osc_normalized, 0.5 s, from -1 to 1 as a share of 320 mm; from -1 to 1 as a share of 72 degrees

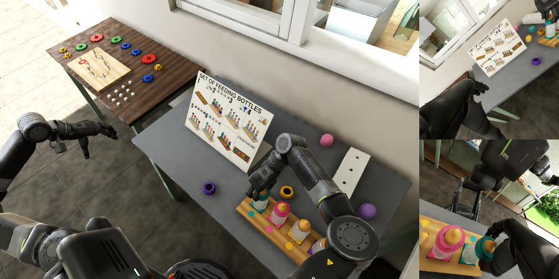R 459 -137 149, 0 0 -100, -84 55 0, 45, tips 14 15 124, 24 75 125, 6 75 125, -10 43 56, -22 41 51. L 330 434 293, 0 -1 -100, -94 34 0, 96, tips 15 12 123, 21 -106 124, 4 -106 125, -13 -107 122, -28 -104 102. Base. Camera 97 -199 974, 49 33 -81, 45 -89 -10

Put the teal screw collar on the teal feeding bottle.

[0.000, 0.000, -0.003, -0.001, -0.002, -0.755, 0.37, 0.005, 0.000, 0.000, 0.000, 0.000, 0.000, 0.001, 0.004, 0.003, 0.000, 0.000, 0.000, 0.000, 0.000, 0.000, -0.001, -0.001, 0.001, 0.000, 0.000, 0.000, -1.00, 0.000, 0.000, 0.000, 0.000, 0.000, 0.000, 0.000, 0.000, 0.000, 0.000, 0.000, 0.000, 0.000, 0.000, 0.000, 0.000, 0.000, 0.000]
